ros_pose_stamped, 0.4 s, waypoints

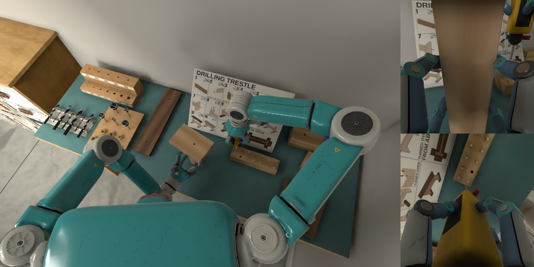R 398 -263 222, 0 0 -100, -69 72 0, 34, tips 0 -24 122, 24 0 122, 0 23 122, -24 0 122. L 370 -95 121, 79 -62 0, -44 -55 71, 79, tips 0 47 123, 45 0 122, 0 -45 122, -48 0 123. Base. Camera 28 -166 1025, 44 4 -90, -4 -100 -7
right_pose: {position: {x: 0.3977, y: -0.2632, z: 0.2219}, orientation: {x: 0.372, y: -0.928, z: 0.001, w: 0.001}}
right_gripper: {position: 0.0344}
right_thumb: {thumb_x: 0.0000, thumb_y: -0.0245, thumb_z: 0.1215}
right_index: {index_x: 0.0235, index_y: 0.0000, index_z: 0.1219}
right_middle: {middle_x: 0.0000, middle_y: 0.0233, middle_z: 0.1218}
right_ring: {ring_x: -0.0244, ring_y: 0.0000, ring_z: 0.1218}
left_pose: {position: {x: 0.3699, y: -0.0951, z: 0.1212}, orientation: {x: 0.705, y: 0.042, z: 0.529, w: 0.470}}
left_gripper: {position: 0.0793}
left_thumb: {thumb_x: 0.0000, thumb_y: 0.0475, thumb_z: 0.1226}
left_index: {index_x: 0.0451, index_y: 0.0000, index_z: 0.1224}
left_middle: {middle_x: 0.0000, middle_y: -0.0452, middle_z: 0.1225}
left_ring: {ring_x: -0.0476, ring_y: 0.0000, ring_z: 0.1226}
base: {forward: 0.0000, left: 0.0000, turn_left: 0.000}

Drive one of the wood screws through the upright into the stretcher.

right_pose: {position: {x: 0.3950, y: -0.2654, z: 0.2164}, orientation: {x: 0.372, y: -0.928, z: 0.001, w: 0.001}}
right_gripper: {position: 0.0196}
right_thumb: {thumb_x: 0.0000, thumb_y: 0.0133, thumb_z: 0.0908}
right_index: {index_x: -0.0244, index_y: 0.0000, index_z: 0.0720}
right_middle: {middle_x: 0.0000, middle_y: -0.0247, middle_z: 0.0728}
right_ring: {ring_x: 0.0236, ring_y: 0.0000, ring_z: 0.0738}
left_pose: {position: {x: 0.3697, y: -0.0951, z: 0.1209}, orientation: {x: 0.705, y: 0.042, z: 0.529, w: 0.470}}
left_gripper: {position: 0.0640}
left_thumb: {thumb_x: 0.0000, thumb_y: 0.0074, thumb_z: 0.1096}
left_index: {index_x: -0.0139, index_y: -0.0070, index_z: 0.0844}
left_middle: {middle_x: 0.0080, middle_y: 0.0149, middle_z: 0.0845}
left_ring: {ring_x: 0.0054, ring_y: -0.0080, ring_z: 0.0966}
base: {forward: 0.0000, left: 0.0000, turn_left: -0.001}
